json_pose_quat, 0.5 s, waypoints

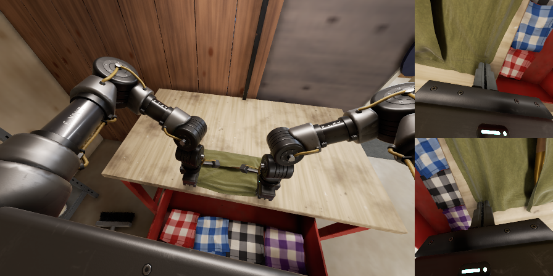R 392 -144 834, 0 0 -100, 100 0 0, 2. L 391 119 834, 0 0 -100, -100 0 0, 2. Base. Camera 125 14 1456, 63 12 -77, 18 -98 0
{"right": {"position": [0.392, -0.144, 0.834], "rotation": [0.002, -0.707, -0.708, 0.001], "gripper": 0.002}, "left": {"position": [0.391, 0.119, 0.834], "rotation": [0.003, 0.707, -0.707, -0.001], "gripper": 0.002}, "base": [0.000, 0.000, 0.000]}

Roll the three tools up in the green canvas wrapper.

{"right": {"position": [0.404, -0.145, 0.860], "rotation": [0.004, -0.707, -0.708, 0.004], "gripper": 0.005}, "left": {"position": [0.403, 0.120, 0.860], "rotation": [0.002, 0.707, -0.707, -0.001], "gripper": 0.005}}
